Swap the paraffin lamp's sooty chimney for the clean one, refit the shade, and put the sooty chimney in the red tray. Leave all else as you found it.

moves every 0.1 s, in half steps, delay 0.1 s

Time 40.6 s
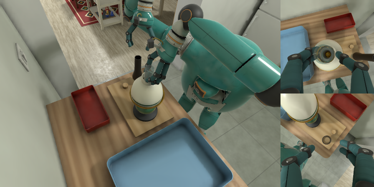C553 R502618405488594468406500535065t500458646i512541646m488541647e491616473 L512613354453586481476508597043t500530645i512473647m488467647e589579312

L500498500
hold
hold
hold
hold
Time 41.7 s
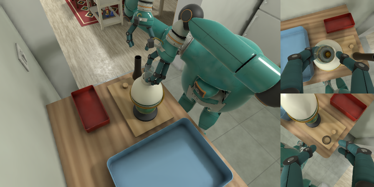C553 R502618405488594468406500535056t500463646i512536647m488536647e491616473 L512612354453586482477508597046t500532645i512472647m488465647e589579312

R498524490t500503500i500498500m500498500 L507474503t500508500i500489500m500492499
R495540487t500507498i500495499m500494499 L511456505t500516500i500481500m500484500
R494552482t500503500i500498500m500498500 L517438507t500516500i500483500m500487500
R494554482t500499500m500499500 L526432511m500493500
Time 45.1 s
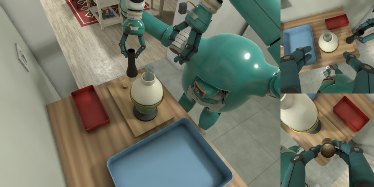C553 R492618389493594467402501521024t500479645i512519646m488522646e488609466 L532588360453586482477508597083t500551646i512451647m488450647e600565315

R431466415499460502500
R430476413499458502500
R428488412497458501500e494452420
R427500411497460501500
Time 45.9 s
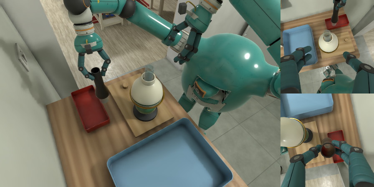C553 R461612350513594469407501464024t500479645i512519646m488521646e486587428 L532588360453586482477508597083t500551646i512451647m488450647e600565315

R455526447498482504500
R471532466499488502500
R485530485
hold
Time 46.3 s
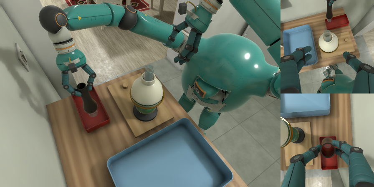C553 R452618338518594471413501451024t500479645i512519646m488521646e488588408 L532588360453586482477508597083t500551646i512451647m488450647e600565315

hold
hold
R501500498499500502500
L500500500
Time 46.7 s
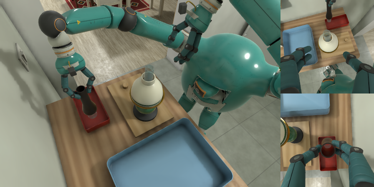C553 R451620338517594471413501451024t500479645i512519646m488521646e488589408 L532588360453586482477508597083t500551646i512451647m488450647e600565315

hold
R502506501t500511496i500492497m500490497
R507522499502498501500t500510497i500493497m500491497
R509538499t500509498i500494498m500492498
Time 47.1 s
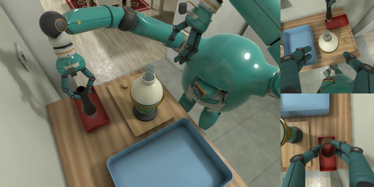C553 R451621337517594470413500451024t500479645i512519646m488521646e487589409 L532588360453586482477508597083t500551646i512451647m488450647e600565315

R507552499502498501500t500508498
R504558500m500493498
R502556501502500501500i500495499e488520519
R500544500t500507498e491520516
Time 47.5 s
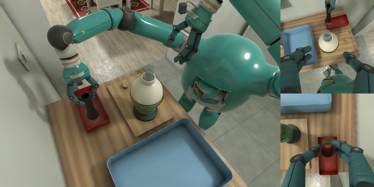C553 R453632337516595472414500449025t500478646i512519646m488521647e485592413 L532588360453586482477508597083t500551646i512451647m488450647e600565315

R500528500m500494498
R498512504
R492504514
R483504530502500501500
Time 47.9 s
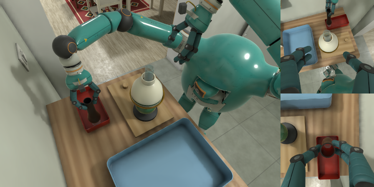C553 R453638337516595473414500450025t500478646i512520646m488522646e484594415 L532588360453586482477508597083t500551646i512451647m488450647e600565315

R472506547504500502500
R464510561506500502500
R461518568507500503500i500496499
R462528566507500503500
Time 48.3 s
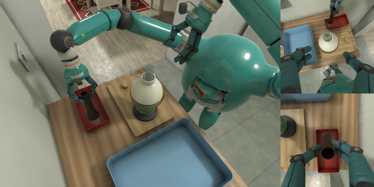C553 R447639347515595474414500450025t500478645i512519646m488522646e483595421 L532588360453586482477508597083t500551646i512451647m488450647e600565315

R463538563506500502500
R465552557507500503500
R472560547507500505500
R478566536507500505500
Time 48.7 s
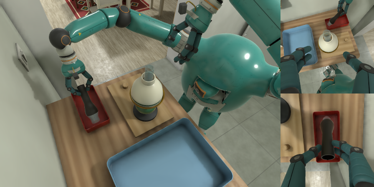C553 R439647361513597479414500450025t500478646i512519646m488522647e481597428 L532588360453586482477508597083t500551646i512451647m488450647e600566315

R486570524508500506500
R492570514509500504500t500506498i500497499
R496564509507500503500t500505498i500498499m500495498e499502493
R498554506507500505500
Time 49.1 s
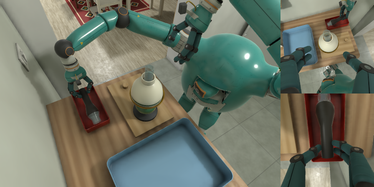C553 R436662367510598484414500450026t500477646i512520646m488522647e480600430 L532588360453586482477508597083t500551646i512451647m488450647e600565315

R499536502505500504500t500506498
R499524502i500497500
hold
Ri500496499
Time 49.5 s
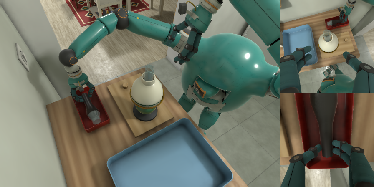C553 R435671368508599488414500450026t500478645i512521646m488521646e480601429 L532588360453586482477508597083t500551646i512451647m488450647e600565315

R500500500
hold
Rt500503500i500498500m500498500
R500498500t500501500i500500501m500499500
R500496500t500499500i500502500m500501500
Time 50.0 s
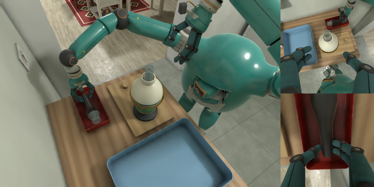C553 R435671368508599487414500450026t500478645i512521646m488521646e480601429 L532588360453586482477508597083t500551646i512451647m488450647e600565315

R500496500t500497500i500503500m500503500
R500490500t500496500i500504500m500504500
R500478500t500493500i500508500m500508500
R500460500t500490500i500510500m500509500
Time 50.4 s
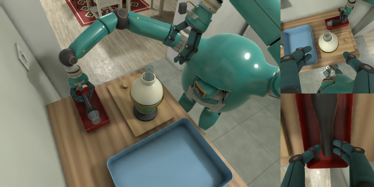C553 R435670368508599487414500450031t500475646i512524647m488524646e480600429 L532588360453586482477508597083t500551646i512451647m488450647e600565315

R500440500m500508501
R501424503
R506412507m500503500
R509402510
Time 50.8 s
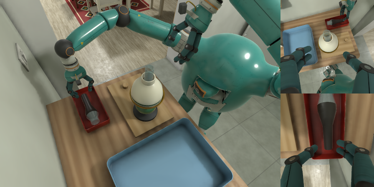C553 R435658368507599487414500450050t500466646i512533647m488533647e481597430 L532588360453586482477508597083t500551646i512451647m488450647e600565315

R512398514
R514408514
R511434511
R504464506
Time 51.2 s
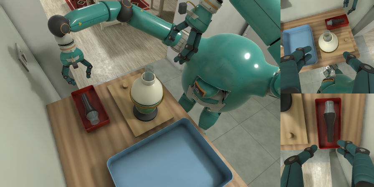C553 R438636371507599487414500450051t500465646i512534647m488534647e484592431 L532588360453586482477508597083t500551646i512451647m488450647e600565315

R501486503
hold
hold
hold
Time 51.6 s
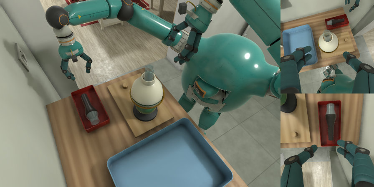C553 R438631372507599488414500450051t500465646i512534647m488534647e484591431 L532588360453586482477508597083t500551646i512451647m488450647e600565315

hold
hold
hold
hold
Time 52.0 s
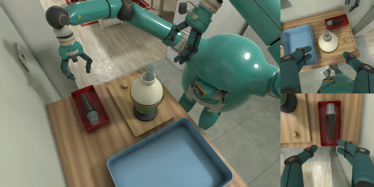C553 R438631372508599488414500450051t500465646i512534647m488534647e484591431 L532588360453586482477508597083t500551646i512451647m488450647e600565315

hold
hold
hold
hold
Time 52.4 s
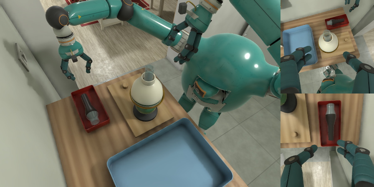C553 R438631372508599488414500450051t500465646i512534647m488534647e484591431 L532588360453586482477508597083t500551646i512451647m488450647e600565315

done
